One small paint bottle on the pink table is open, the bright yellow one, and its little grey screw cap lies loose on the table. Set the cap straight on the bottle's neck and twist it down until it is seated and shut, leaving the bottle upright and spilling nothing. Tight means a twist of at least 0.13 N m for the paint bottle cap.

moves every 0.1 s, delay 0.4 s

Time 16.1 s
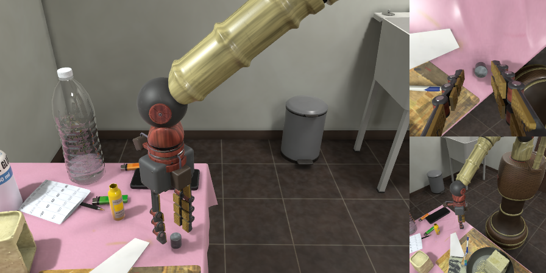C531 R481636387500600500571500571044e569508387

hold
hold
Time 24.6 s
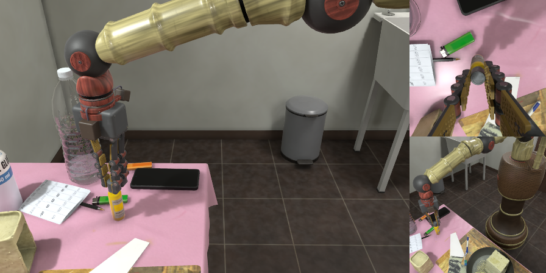C531 R448623409500600500591500458021e550528399

R508515499500546499500
R508514499500546498500
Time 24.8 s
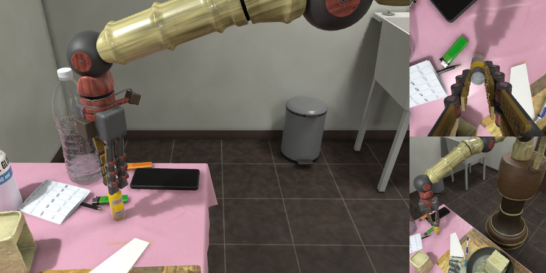C531 R448623409500600500578500437021e550528399

R508514499500545498500
R508515499500545499500
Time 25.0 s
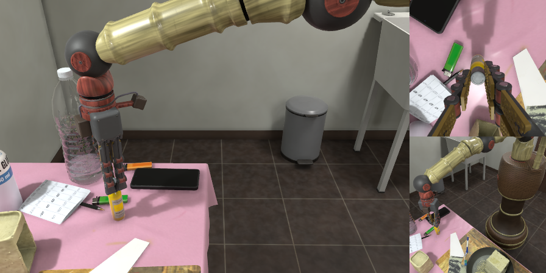C531 R448623409500600500547500412021e550528399

R508514499500545499500
R508514499500546498500
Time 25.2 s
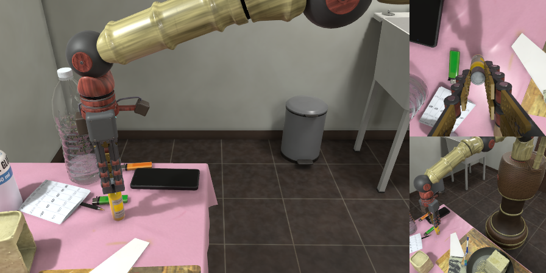C531 R448623409500600500517500401021e550527399

R508515499500546498500
R508515499500545499500
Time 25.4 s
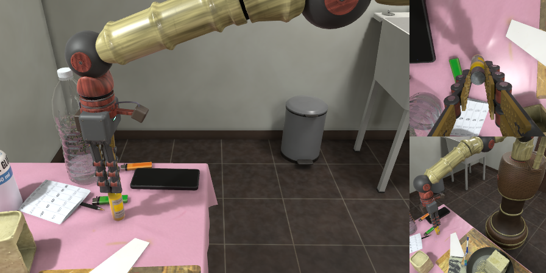C531 R448623409500600500493500400021e549527399

R508515499500545499500
R508514499500545498500
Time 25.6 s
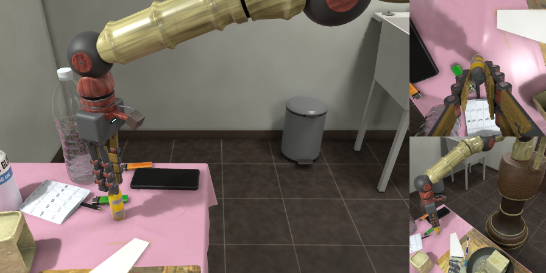C531 R448623409500600500455500411021e550526399

R508514499500545498500
R508515499500539498500
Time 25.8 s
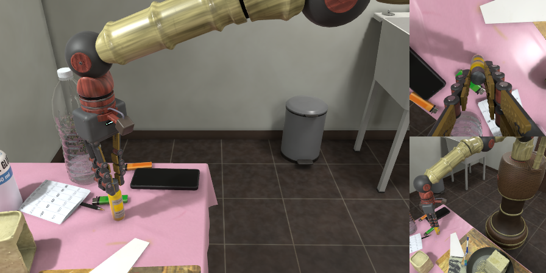C531 R448623409500600500429500430021e549526399

R508515499500523499500
hold
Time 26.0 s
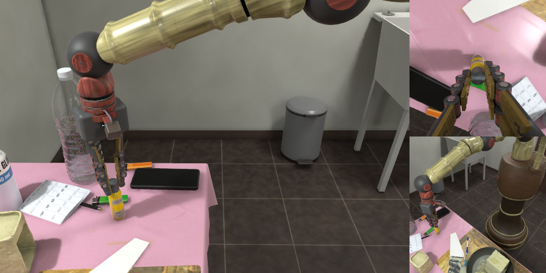C531 R448623409499600500411499455021e549525399

hold
R508515499500501498500
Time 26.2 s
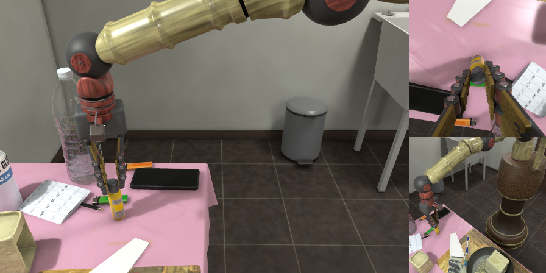C531 R448623409500600500401500485021e549525398

R509517499500506498500
R510520499500513498500
